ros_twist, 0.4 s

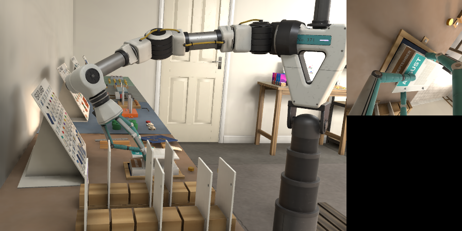R 512 -402 854, -38 37 -85, -60 60 53, 88, tips 0 23 184, 58 30 202, -56 30 202. Base. Camera 1400 330 1222, -82 -54 -19, -56 82 6

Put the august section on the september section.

twist: {linear: {x: 0.000, y: 0.002, z: -0.032}, angular: {x: 0.00, y: 0.00, z: 0.00}}
gripper: {position: 0.073}
thumb: {thumb_x: 0.000, thumb_y: 0.000, thumb_z: 0.000}
index: {index_x: 0.000, index_y: 0.000, index_z: 0.000}
middle: {middle_x: 0.000, middle_y: 0.000, middle_z: 0.000}
cmd_vel: {linear: {x: 0.000, y: 0.000}, angular: {z: 0.000}}
